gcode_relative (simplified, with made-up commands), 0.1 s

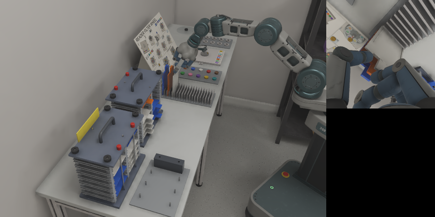R 384 -713 162, 22 -38 -90, 86 51 -1, 42, tips 0 -33 157, -12 0 137, 0 28 157, 22 0 98. Base. Camera 1333 257 951, -52 -59 -62, -75 66 1

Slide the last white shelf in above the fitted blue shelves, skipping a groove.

G91 G1 X0.0 Y0.0 Z0.0 A0.0 B0.0 C0.0 S26.4
M100 (thumb) 0.0 4.9 1.5
M100 (middle) 0.0 -7.0 -2.0
